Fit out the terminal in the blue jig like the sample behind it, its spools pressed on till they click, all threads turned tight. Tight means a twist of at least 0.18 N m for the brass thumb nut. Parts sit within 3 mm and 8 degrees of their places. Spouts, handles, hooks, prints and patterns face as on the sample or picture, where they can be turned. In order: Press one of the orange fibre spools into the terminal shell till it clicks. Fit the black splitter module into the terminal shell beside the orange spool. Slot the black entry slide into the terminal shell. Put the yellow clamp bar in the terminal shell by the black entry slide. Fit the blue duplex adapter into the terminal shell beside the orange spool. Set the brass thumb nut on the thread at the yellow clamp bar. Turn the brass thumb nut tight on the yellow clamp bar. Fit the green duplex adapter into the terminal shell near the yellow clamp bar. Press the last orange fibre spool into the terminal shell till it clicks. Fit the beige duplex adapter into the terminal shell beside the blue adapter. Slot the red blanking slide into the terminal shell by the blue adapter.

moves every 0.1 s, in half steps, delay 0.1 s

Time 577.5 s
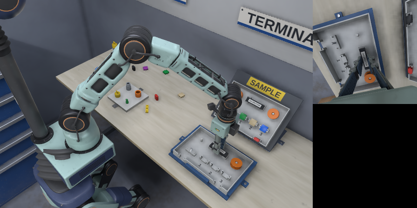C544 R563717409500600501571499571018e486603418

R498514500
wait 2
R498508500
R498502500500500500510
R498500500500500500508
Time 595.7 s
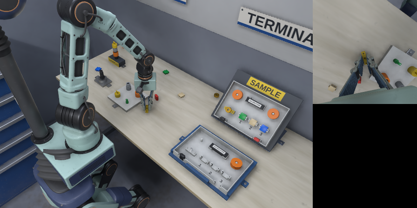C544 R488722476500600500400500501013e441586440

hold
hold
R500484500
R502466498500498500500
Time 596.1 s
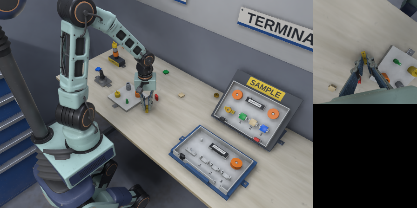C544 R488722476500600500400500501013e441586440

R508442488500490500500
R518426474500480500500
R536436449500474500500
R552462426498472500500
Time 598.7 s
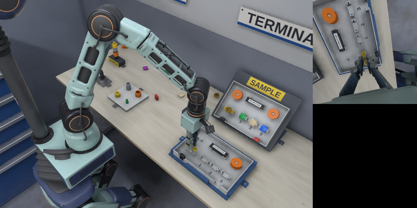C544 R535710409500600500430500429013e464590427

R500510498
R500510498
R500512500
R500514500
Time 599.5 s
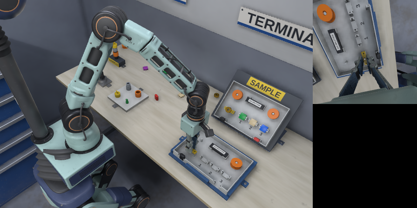C544 R535715409500600500430500429013e467592428

R500504500
R500508500
R500510500
R500508500
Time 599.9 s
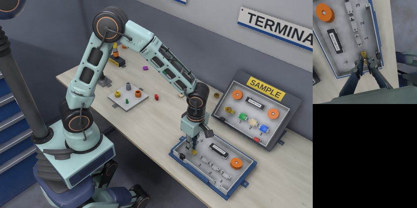C544 R535716409500600500430500429013e468592428

hold
R500504500
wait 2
R500502500
R500500500500500500510
R500500500500500500508
hold
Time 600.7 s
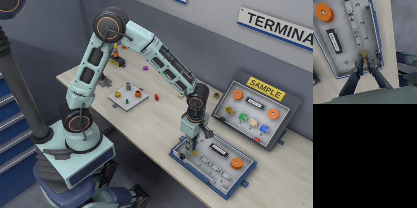C544 R535716409500600500430500429013e468592428

hold
R500496500
R500484500
R498466502500498500521
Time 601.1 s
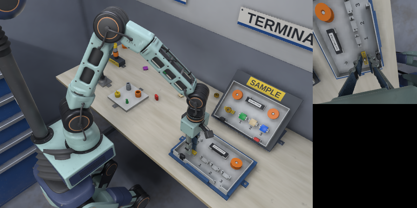C544 R535716409500600500430500429021e468592428

R488442514502490500500
R475428531504480499500
R457442554504472497500
R440472574504470497500
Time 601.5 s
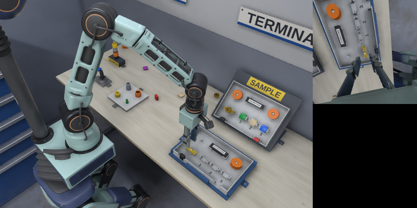C544 R532705412501600502435502424040e458587426

R432490583504470499500
R430498586506470497500
R430500588506470497500
R430500588506470497500
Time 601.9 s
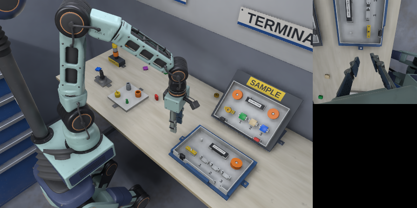C544 R518701430503600505455506411042e442582420

R430500588504470497500
R430500588506470497500
R428500586506470497500
R428500588506470497500
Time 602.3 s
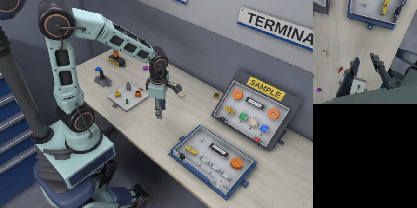C544 R502701449505600508476509403042e432581415

R430500588505472495500
R430500588505470495500
R432500583503470495500
R430500588505470495500
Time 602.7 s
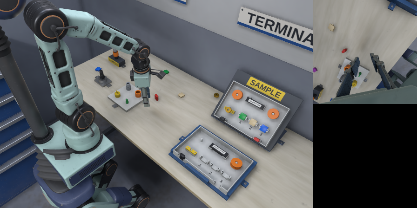C544 R487701468507599512499512401042e428581412

R429500590505470495500
R431500590505470495500
R432500585503472493500
R430500588503470493500
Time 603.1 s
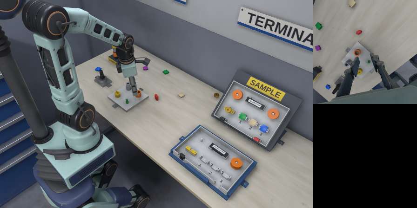C544 R471701487508598516522514403042e428581415

R430500588505470493500
R432500587505470493500
R432498587503472493500
R431500590503472493500
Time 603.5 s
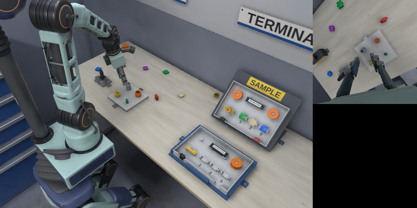C544 R456701506511597520544513411042e429581423

R432500585503472493500
R430500588505470491500
R429500590505470491500e491514563
R430500588503470491500
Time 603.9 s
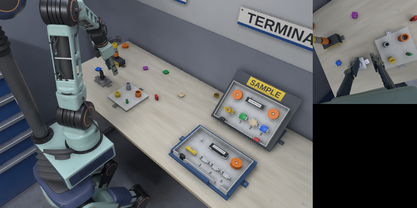C544 R440701526512596523563511423042e430584436

R430500586502470489500
R432502585502472489500
R434510583502472489500
R437524580503472491500
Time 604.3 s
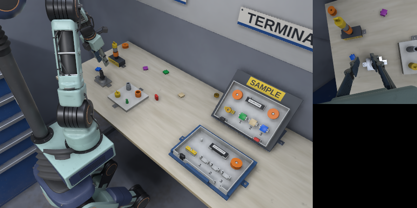C544 R425701544514595527579506439042e427589451

R455546555503476491500
R475558531503480493500
R490550514503488495500
R498530502
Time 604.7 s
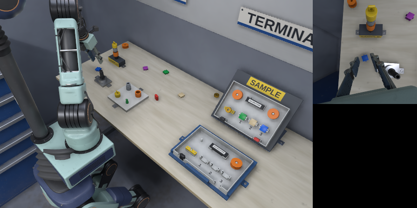C544 R414710557515594530589500454042e423596465

R502514498502498500500
hold
hold
hold
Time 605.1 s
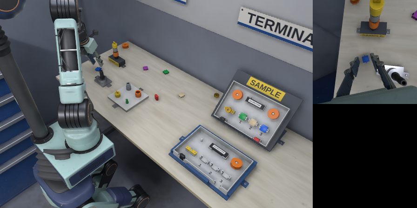C544 R414714558515594531590500457042e422597466

hold
R498512500
R498524498500498500500
R498528498
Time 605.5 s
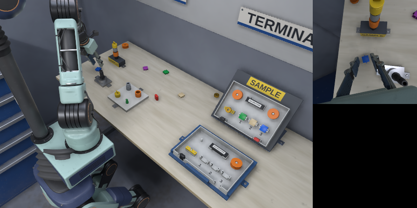C544 R414716558515594531590500457042e422598467

R500526500
R500520500
R502512500
R502504500
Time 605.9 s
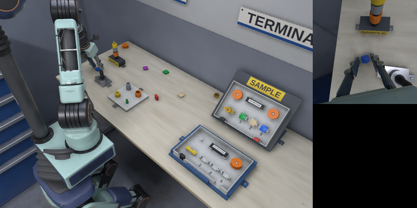C544 R414721557515594532591500458042e421599469

hold
R500500500500500500460
R500500500500500500460
R500500500500500500460
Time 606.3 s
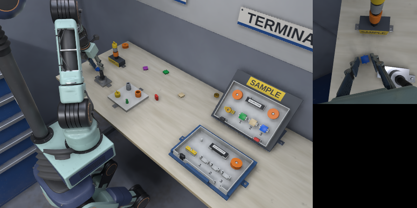C544 R414721557515594532591500458038e421600469

R500500500500500500466
hold
hold
hold
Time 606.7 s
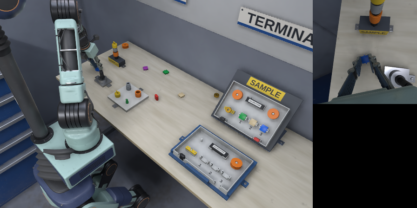C544 R414721557515594532591500458026e421600469

hold
R500484500
R500464500500502500500
R503434495498510502500
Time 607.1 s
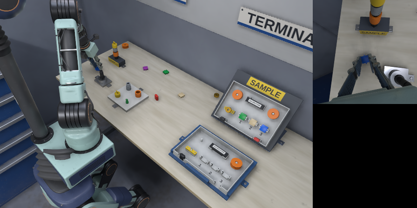C544 R414719557515594532590500457026e422599469

R510414488497518505500
R524406473495522507500
R539420455495522507500
R556450435497524505500
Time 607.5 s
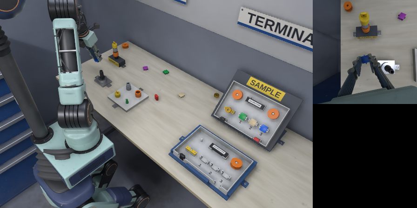C544 R418701553515595528584502446026e424593460

R569480419497524505500
R574498414495526505500
R572502416494526503500
R572502414494524503500
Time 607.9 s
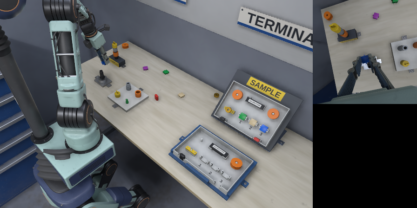C544 R432696536516596523573504431026e428586445

R574500412494524503500
R574500414494524503500
R572502416494524503500
R570500416496526503500
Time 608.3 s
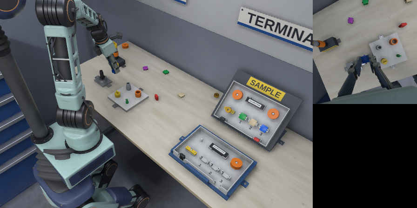C544 R448696517517597517559504419026e429582432

R572500414496526501500
R574500414496524501500
R572500416496524501500
R572500414496526501500
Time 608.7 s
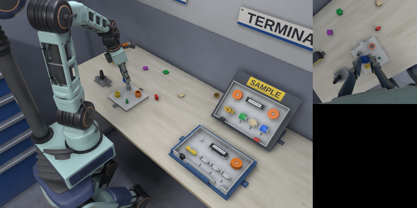C544 R465696498518598512543503410026e429581420

R572500416496526499500
R572500416494524499500
R574500414494524499500
R572500414496526499500
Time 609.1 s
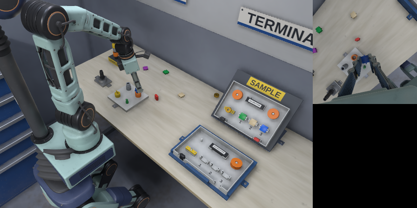C544 R480696480519598506525501403026e427581413

R574500414498526498500
R573500418498524498500
R572500416495524497500
R574500416495526497500
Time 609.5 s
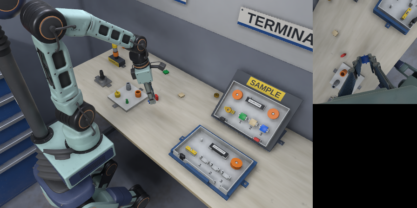C544 R496696461520598501506500400026e427581410

R574500416495526497500
R574500416495524497500
R572498416497524494500
R574498414497524494500
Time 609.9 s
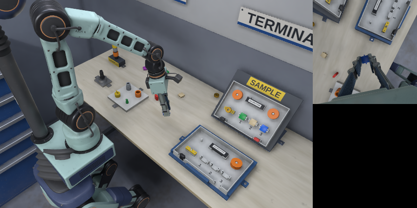C544 R512696442521598495487498401026e430581413

R576500413497524496500
R575500418497524496500
R574500416497526494500
R572500416497524492500
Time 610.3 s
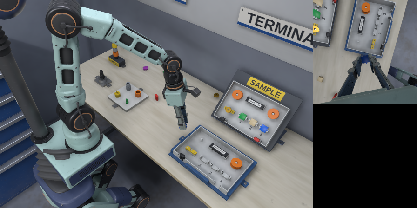C544 R528696423521597490469497405026e438581419

R574500414497524492500
R574500416497524494500
R574500416497524494500
R574500414497524492500
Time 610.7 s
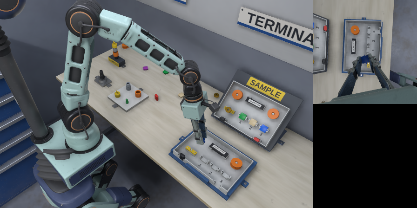C544 R544696405522596484452497412026e451584424

R572502414497524492500
R569518421497524492500
R561540430499524492500
R541556454499520492500
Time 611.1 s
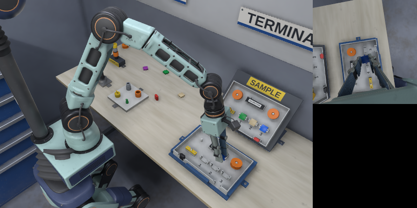C544 R560699387523595478436498423026e467591426

R520564478499516492500
R507552495
R500534502
R498514502
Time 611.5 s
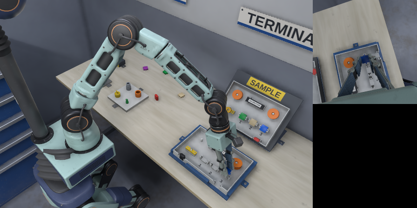C544 R564711382524594476429500429026e478598427

R498504502500500500500
hold
R500500500
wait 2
R502504500
R502508500
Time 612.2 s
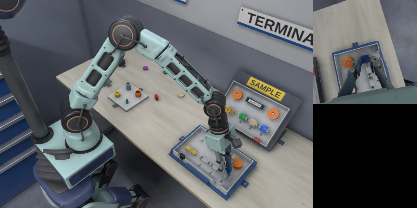C544 R564712382524594476429500429026e479598427

R504508497
R502508498
R500512500
R498516500
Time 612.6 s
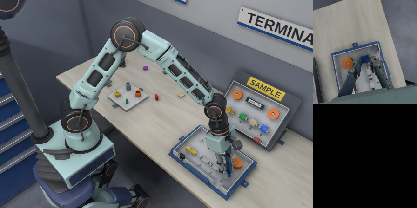C544 R565714381524594476429500429026e480599427

R498516502
R500518502
R500514502
hold
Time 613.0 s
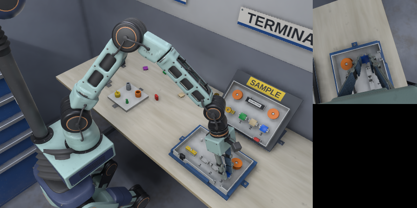C544 R564716381525594475429500429026e481600427

hold
R498506500
R498502500500500500510
R498500500500500500508
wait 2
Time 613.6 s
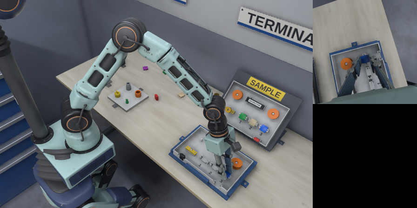C544 R564716381525594475429500429033e481600427

R502498500
R502484502
R499466504500500502507
R495442519503500504500
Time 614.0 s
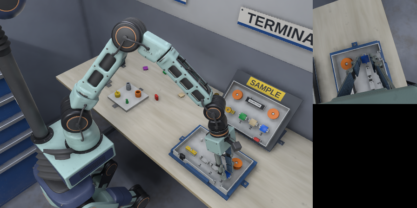C544 R564715381525594475429500429034e480599427

R493428540505500503500
R486444572505500505500
R483470597505500507500
R484492606505500507500
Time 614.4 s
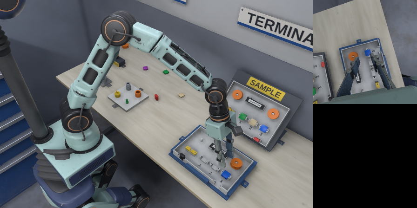C544 R562702391522595478429500429041e472594429

R485498610507500507500
R488500614507500507500
R491502611505500507500
R495502611507500507500
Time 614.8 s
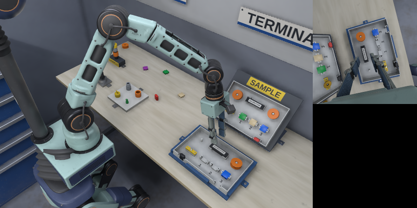C544 R559701415518597483429500429041e468594436

R500500612507500507500
R505500609507500507500
R512502612507500507500
R518502613507500505500
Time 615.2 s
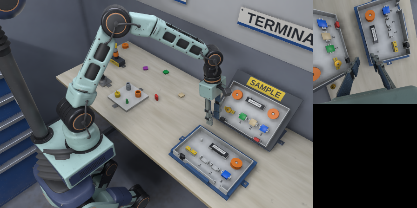C544 R559701439512598487429500429041e469597443

R523502608507500505500
R527500607507500507500
R531500608507500507500
R535502605507500505500
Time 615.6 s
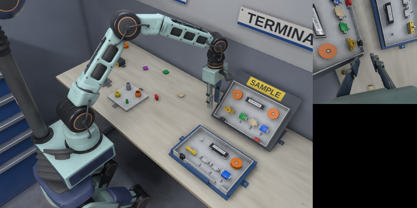C544 R564701464507599491429499430041e476605452

R539502605507498505500
R543510602509500505500
R541522594509500505500
R531542570507500505500
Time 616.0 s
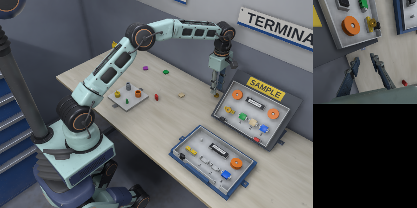C544 R571702487503600496429499430041e488622459

R518556542507500503500
R509548519
R505528505
R502514502
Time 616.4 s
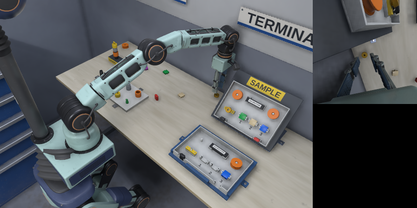C544 R576712497500600499429499429041e496637461

hold
R500500500
hold
hold
